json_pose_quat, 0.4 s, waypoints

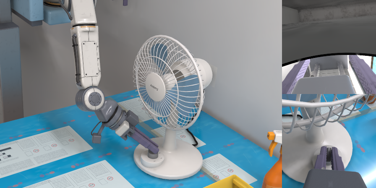R 291 -750 67, 67 -38 -64, -50 -87 -1, 9. L 616 -51 288, 0 0 -100, 0 -100 0, 80. Camera -444 -1624 807, 55 71 -45, 81 -58 7
{"right": {"position": [0.291, -0.750, 0.067], "rotation": [0.107, 0.874, -0.237, 0.411], "gripper": 0.009}, "left": {"position": [0.616, -0.051, 0.288], "rotation": [0.000, -1.000, 0.000, 0.000], "gripper": 0.080}}

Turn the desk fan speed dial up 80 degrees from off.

{"right": {"position": [0.291, -0.749, 0.067], "rotation": [0.155, 0.799, -0.383, 0.438], "gripper": 0.000}}
